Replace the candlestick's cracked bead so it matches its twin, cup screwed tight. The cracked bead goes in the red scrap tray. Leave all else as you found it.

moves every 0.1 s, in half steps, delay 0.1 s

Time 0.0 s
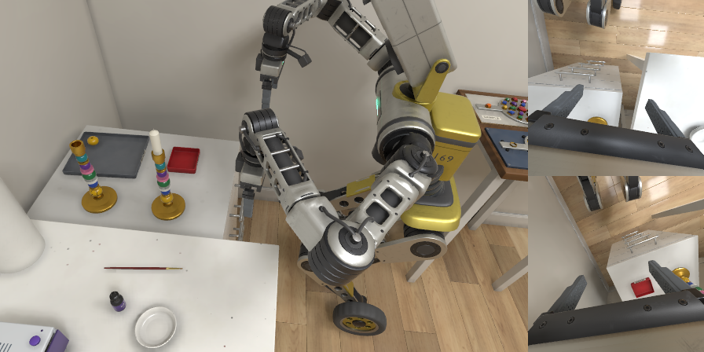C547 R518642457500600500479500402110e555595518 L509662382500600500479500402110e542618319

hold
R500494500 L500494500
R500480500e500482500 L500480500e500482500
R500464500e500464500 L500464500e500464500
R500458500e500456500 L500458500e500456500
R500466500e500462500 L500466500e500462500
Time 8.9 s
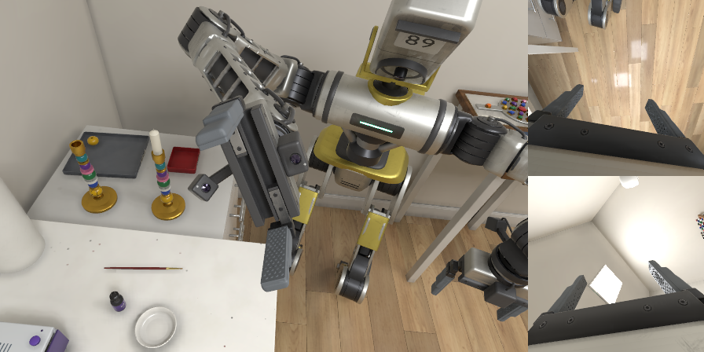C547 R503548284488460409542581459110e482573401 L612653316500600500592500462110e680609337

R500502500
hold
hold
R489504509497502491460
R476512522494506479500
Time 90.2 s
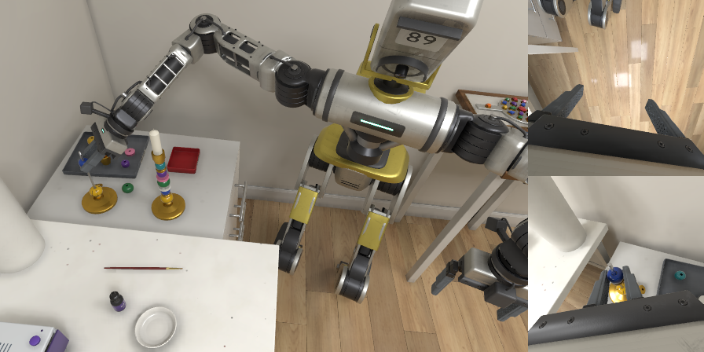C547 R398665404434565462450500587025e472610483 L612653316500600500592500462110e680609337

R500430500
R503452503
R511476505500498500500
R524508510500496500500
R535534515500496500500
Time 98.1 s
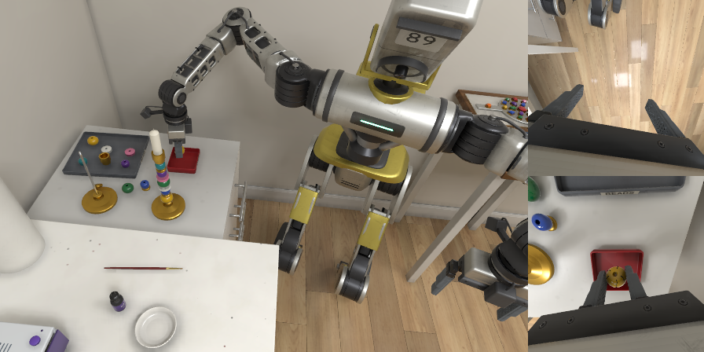C547 R450695450499600499482500598032e493611501 L612653316500600500592500462110e680609337

R500526500
R500512500
hold
R500500500
hold
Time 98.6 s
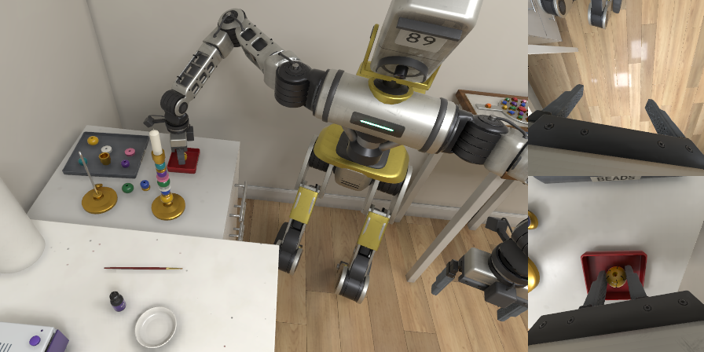C547 R451701450500600501482499598032e490612500 L612653316500600500592500462110e680609337

R500498500500500500514
hold
R500500500
hold
R500498500
R500484500
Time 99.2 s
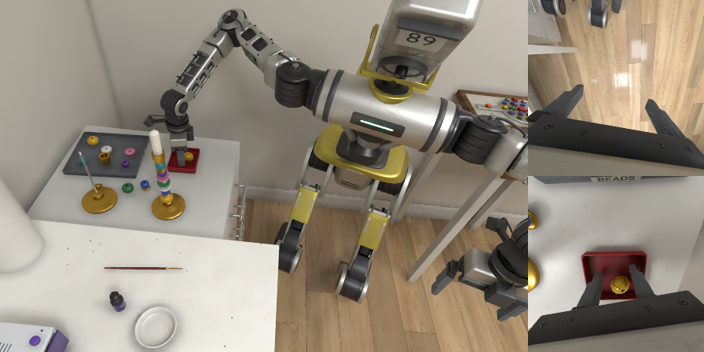C547 R451701450500600501482499598046e490612500 L612653316500600500592500462110e680609337

R496470501e512500508
R478460504498502506500
R454460507498502514500
R424474514499506525500
R398488519498508533500e496510499
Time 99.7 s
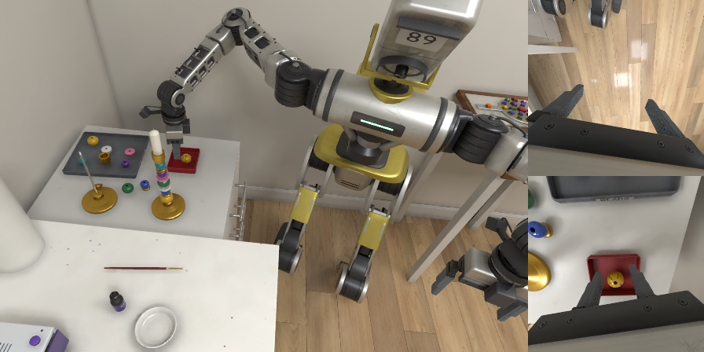C547 R446694451495600500483499599046e493611501 L612653316500600500592500462110e680609337

R382496522497508537500e487518494
R380496521496508539500e487518494
R382494522498508539500e482516490
R382494522498508539500e477520487
R380492521498508541500e476522484 Le500500500
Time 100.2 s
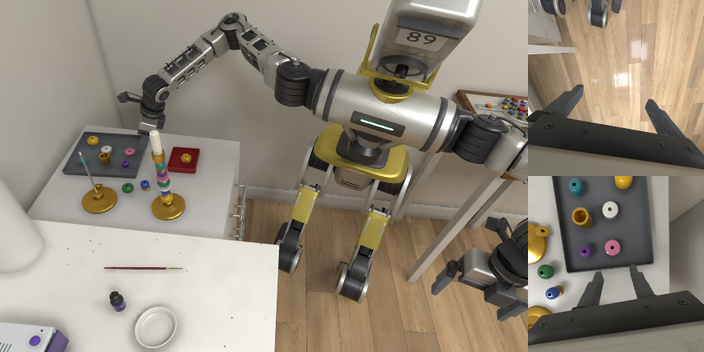C547 R420692456467594499490498600046e489615500 L612653316500600500592500462110e680609337

R382492524498508541500e473524479
R382490522496508539500e467526473
R386492523496508539500e465528470
R397500520498508535500e465530466
R416508516499506529500e470532468
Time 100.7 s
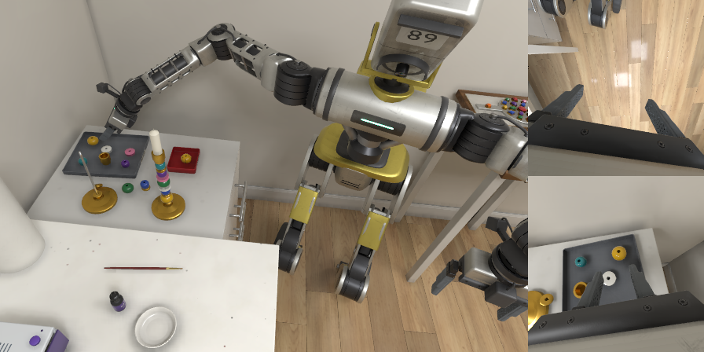C547 R386689463434575501500499600046e481621493 L612653316500600500592500462110e680609337

R445516508498502518500
R475526505499502510500
R493518502
hold
hold
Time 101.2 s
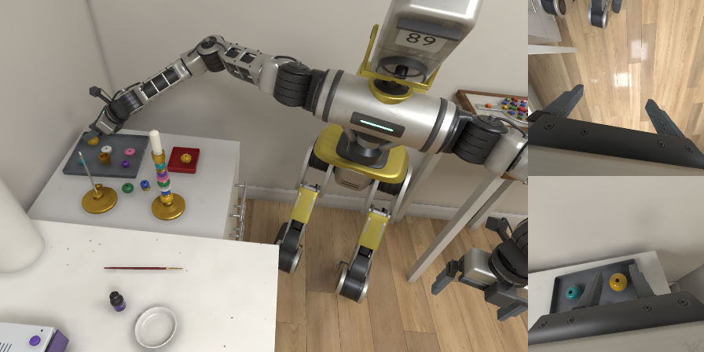C547 R373693465423564502503500600046e476627487 L612653316500600500592500462110e680609337

hold
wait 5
R500510500
R501520498
R501526498
R501530498
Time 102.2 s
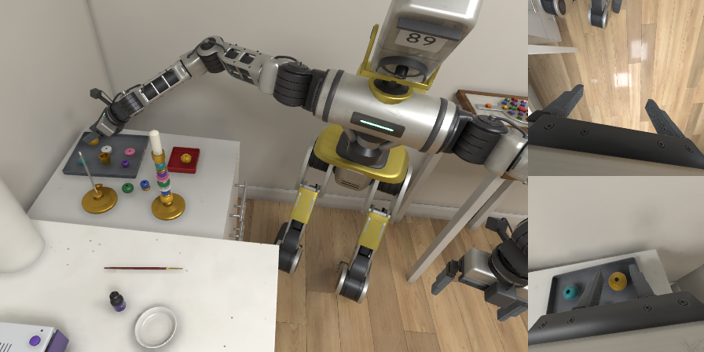C547 R373696465423564502503500600046e476628487 L612653316500600500592500462110e680609337

R500526500
R500518500
R500510500
hold
hold
